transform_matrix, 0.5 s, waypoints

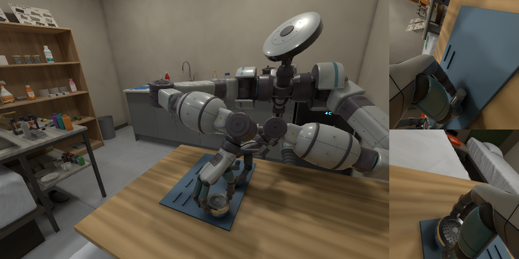R 738 -199 56, 0 2 -100, 71 -71 -1, 68, tips 21 9 153, 34 98 154, 9 96 154. L 577 -168 30, 58 -9 -81, 16 99 1, 6, tips 21 -39 153, 24 -75 155, 9 -56 79. Camera 1176 -66 485, -86 -37 -36, -37 93 -7
right matrix: 0.705 0.709 0.003 0.738 0.709 -0.705 0.017 -0.199 0.014 -0.010 -1.000 0.056; gripper: 0.068; thumb: 0.021 0.009 0.153; index: 0.034 0.098 0.154; middle: 0.009 0.096 0.154
left matrix: -0.797 0.163 0.582 0.577 0.137 0.987 -0.088 -0.168 -0.588 0.009 -0.809 0.030; gripper: 0.006; thumb: 0.021 -0.039 0.153; index: 0.024 -0.075 0.155; middle: 0.009 -0.056 0.079

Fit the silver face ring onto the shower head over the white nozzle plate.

right matrix: 0.994 0.105 -0.006 0.735 0.105 -0.994 0.005 -0.198 -0.005 -0.006 -1.000 0.055; gripper: 0.053; thumb: 0.024 0.026 0.153; index: 0.033 0.091 0.154; middle: 0.010 0.088 0.153
left matrix: -0.797 0.164 0.581 0.577 0.138 0.986 -0.089 -0.168 -0.588 0.009 -0.809 0.030; gripper: 0.000; thumb: 0.023 -0.053 0.149; index: 0.026 -0.062 0.151; middle: 0.009 -0.056 0.078
